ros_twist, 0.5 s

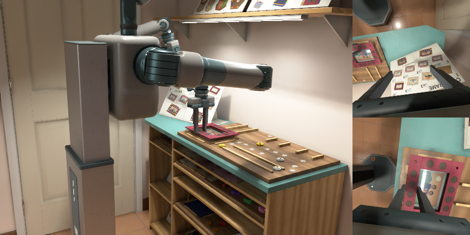R 460 108 56, 0 0 -100, 100 0 0, 39. L 525 465 314, 30 0 -95, 1 100 0, 128. Base. Camera -429 -1198 524, 48 84 -25, 87 -50 2

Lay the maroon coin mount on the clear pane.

right_twist: {linear: {x: -0.001, y: 0.000, z: -0.019}, angular: {x: 0.00, y: 0.00, z: 0.00}}
right_gripper: {position: 0.029}
left_twist: {linear: {x: 0.000, y: 0.000, z: 0.000}, angular: {x: 0.00, y: 0.00, z: 0.00}}
left_gripper: {position: 0.128}
cmd_vel: {linear: {x: 0.000, y: 0.000}, angular: {z: 0.000}}
